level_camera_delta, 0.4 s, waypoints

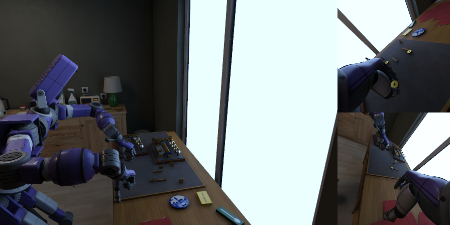R -180 543 739, 0 100 0, 31 0 95, 47, tips 15 4 124, 15 89 126, 7 43 74, -10 40 66. L -262 654 1236, 2 100 0, -100 2 2, 17, tips 15 -31 125, 24 -64 126, 6 -63 125, -10 -42 56. Base. Camera 748, 0 27 96, 100 0 0

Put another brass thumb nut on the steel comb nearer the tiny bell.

R500500500500500500499t500501500i500500500m500500500r500500500 L455486640500470500485t502485496i499508498m500507497r500500500 B500500500
